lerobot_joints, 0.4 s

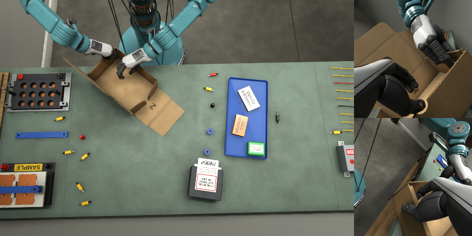R joints 32 34 -43 104 66 -74 -44, 395 -124 53, 0 -6 -100, 7 100 -6, 0, tips 29 48 122, 21 64 124, 6 45 63. L joints 22 13 -37 93 52 -40 -35, 469 -37 69, 24 -40 -88, -45 76 -47, 28, tips 15 -26 124, 21 -68 125, 5 -68 125. Torso joints 354. Base. Camera 898 159 1007, -24 1 -97, 2 100 0
{"right_j1.pos": 32.1, "right_j2.pos": 34.5, "right_j3.pos": -43.4, "right_j4.pos": 103.5, "right_j5.pos": 65.9, "right_j6.pos": -74.0, "right_j7.pos": -44.0, "right_grip.pos": 0, "right_thumb_x.pos": 29.0, "right_thumb_y.pos": 48.0, "right_thumb_z.pos": 121.6, "right_index_x.pos": 20.6, "right_index_y.pos": 64.1, "right_index_z.pos": 123.8, "right_middle_x.pos": 6.5, "right_middle_y.pos": 44.7, "right_middle_z.pos": 62.5, "left_j1.pos": 22.3, "left_j2.pos": 13.0, "left_j3.pos": -37.5, "left_j4.pos": 93.2, "left_j5.pos": 52.4, "left_j6.pos": -40.0, "left_j7.pos": -35.1, "left_grip.pos": 29, "left_thumb_x.pos": 15.4, "left_thumb_y.pos": -25.5, "left_thumb_z.pos": 124.2, "left_index_x.pos": 21.0, "left_index_y.pos": -68.2, "left_index_z.pos": 125.2, "left_middle_x.pos": 4.5, "left_middle_y.pos": -67.9, "left_middle_z.pos": 125.3, "t1.pos": 354.4, "forward.pos": 0.0, "left.pos": 0.0, "turn_left.pos": 0.0}

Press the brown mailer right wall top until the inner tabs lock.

{"right_j1.pos": 32.3, "right_j2.pos": 34.3, "right_j3.pos": -43.5, "right_j4.pos": 103.2, "right_j5.pos": 65.9, "right_j6.pos": -74.2, "right_j7.pos": -44.1, "right_grip.pos": 0, "right_thumb_x.pos": 22.3, "right_thumb_y.pos": 78.1, "right_thumb_z.pos": 104.1, "right_index_x.pos": 20.8, "right_index_y.pos": 37.2, "right_index_z.pos": 112.7, "right_middle_x.pos": 6.5, "right_middle_y.pos": 44.6, "right_middle_z.pos": 63.0, "left_j1.pos": 31.9, "left_j2.pos": 11.2, "left_j3.pos": -42.2, "left_j4.pos": 87.0, "left_j5.pos": 44.7, "left_j6.pos": -52.7, "left_j7.pos": -24.6, "left_grip.pos": 29, "left_thumb_x.pos": 15.2, "left_thumb_y.pos": -25.1, "left_thumb_z.pos": 124.3, "left_index_x.pos": 20.9, "left_index_y.pos": -67.4, "left_index_z.pos": 125.7, "left_middle_x.pos": 4.6, "left_middle_y.pos": -67.5, "left_middle_z.pos": 125.2, "t1.pos": 354.8, "forward.pos": -0.1, "left.pos": -0.1, "turn_left.pos": 0.0}
